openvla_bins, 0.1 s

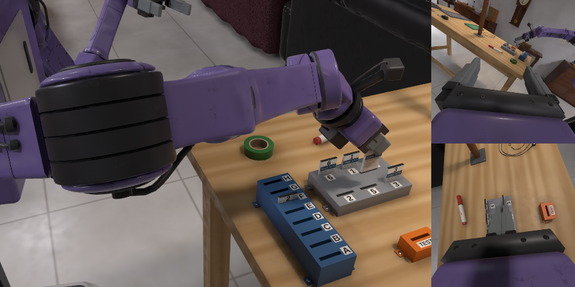R 265 0 724, 65 39 65, 37 59 -72, 3. L -110 -344 1131, 73 45 -50, -65 24 -72, 94. Camera 547, 1 -81 -58

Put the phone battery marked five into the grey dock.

128 132 131 128 128 128 1 128 128 128 128 128 128 255
